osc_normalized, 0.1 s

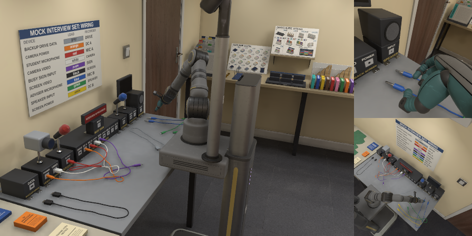R 432 -370 101, 52 12 -85, 22 -98 0, 14, tips 14 21 90, 14 59 92, 5 36 62. Base. Camera -338 1420 806, 31 -88 -36, -94 -35 4

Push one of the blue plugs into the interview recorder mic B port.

[-0.005, -0.059, -0.069, 0.002, 0.001, 0.014, 0.64, 0.000, 0.000, 0.000, 0.000, 0.000, 0.000, 0.000, 0.000, 0.000, 0.000, 0.000, 0.000]
